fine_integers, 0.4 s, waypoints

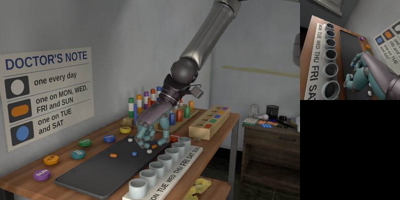R 500 -2 30, -1 -1 -100, 74 68 -1, 15, tips 18 26 107, 17 68 107, 6 44 74, -10 40 66, -22 40 59. Base. Camera 320 747 362, 24 -94 -24, -97 -25 0
49967,-191,3039,-12617,-28660,176,1455,1761,2612,10666,1721,6768,10737,645,4367,7380,-984,4047,6584,-2200,3981,5879,0,0,0

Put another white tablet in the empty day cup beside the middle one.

51880,-2382,16,-9651,-29945,68,1483,1753,2565,10604,1720,6762,10731,574,4357,7316,-987,4019,6516,-2102,3888,5945,-8,-18,0
